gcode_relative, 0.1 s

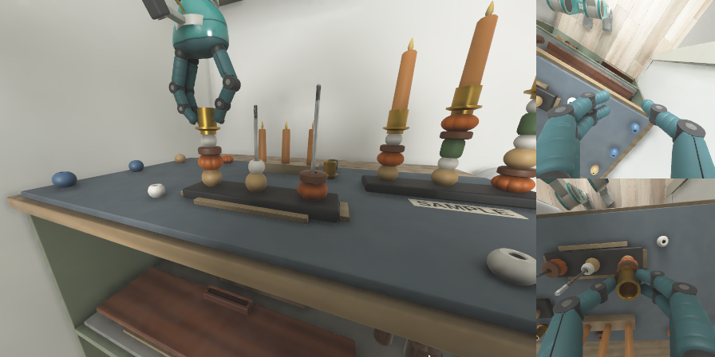R 508 72 155, -2 -1 -100, 43 90 -2, 28, tips 0 -22 145, 12 22 146, -12 26 147. L 405 341 187, 0 0 -100, -9 100 0, 42, tips 0 30 146, 12 -29 146, -12 -29 147. Base. Head -4 16. Camera 186 -6 132, 96 -7 -27, -7 -100 0

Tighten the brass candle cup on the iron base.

T1 G91 G1 X0.0 Y0.0 Z0.0 A0.0 B0.0 C0.0 S28.7
T2 G91 G1 X0.0 Y0.0 Z0.0 A0.0 B0.0 C0.0 S42.8
